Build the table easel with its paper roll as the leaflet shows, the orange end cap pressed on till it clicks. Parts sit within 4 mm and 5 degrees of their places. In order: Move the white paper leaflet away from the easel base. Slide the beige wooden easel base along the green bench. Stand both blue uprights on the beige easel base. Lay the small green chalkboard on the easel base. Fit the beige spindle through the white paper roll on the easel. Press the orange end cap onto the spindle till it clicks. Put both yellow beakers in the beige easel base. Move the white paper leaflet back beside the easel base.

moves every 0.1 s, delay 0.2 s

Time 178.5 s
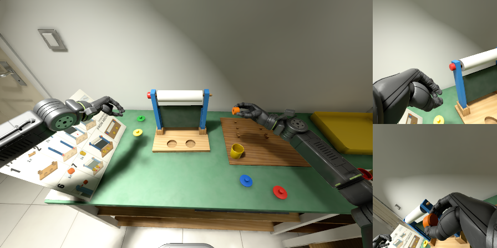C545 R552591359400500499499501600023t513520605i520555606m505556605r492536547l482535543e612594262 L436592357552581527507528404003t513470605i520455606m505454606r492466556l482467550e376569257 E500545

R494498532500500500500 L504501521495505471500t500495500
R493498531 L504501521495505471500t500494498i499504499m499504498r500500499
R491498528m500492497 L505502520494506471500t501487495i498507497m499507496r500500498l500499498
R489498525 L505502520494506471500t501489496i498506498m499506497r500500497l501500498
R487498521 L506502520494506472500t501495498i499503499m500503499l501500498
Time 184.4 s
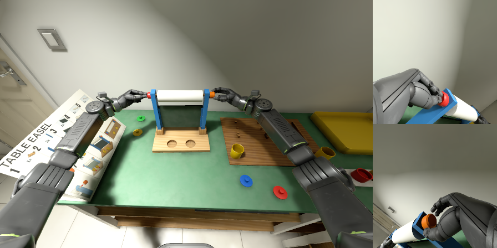C545 R534591384400502499499500600035t513515605i520563605m505563605r492534555l481533549e590593288 L454591384600500501501500400000t512466604i519460605m505459605r492466551l482466546e408595285 E500545

hold
hold
hold
Rt500503500i500497500m500497500
Rt500506500i500495500m500495500
Ri500495500m500495500
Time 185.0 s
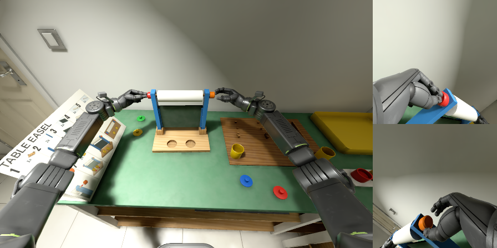C545 R537591384400500499499500600035t513515605i520563605m505563605r492534556l482533550e590594287 L454591384600500501501500400000t512466604i519460605m505459605r492466551l482466546e408595285 E500545

Rt500505500i500495500m500494500
Rt500505500i500495500m500494500
Rt499505500i500495500m500494500
Rt499505500i500494500m500494500
Rt500505500i500494500m500494500
